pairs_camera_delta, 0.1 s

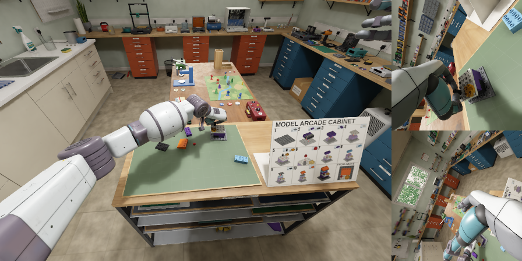R 382 -242 333, -74 -37 56, 65 -18 74, 119, tips 21 -14 152, 30 130 154, 6 130 155. L 112 -45 913, -4 31 95, -97 21 -11, 3, tips 24 -40 133, 27 -71 135, 9 -56 79. Camera 670, 0 -73 -69

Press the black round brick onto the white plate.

R: position x=+0 y=+0 z=+0 | L: position x=+0 y=+1 z=+1 grip=-3 thumb thumb_x=+1 thumb_y=-6 thumb_z=-3 index index_x=+1 index_y=+7 index_z=-3 middle middle_x=+0 middle_y=+0 middle_z=+0
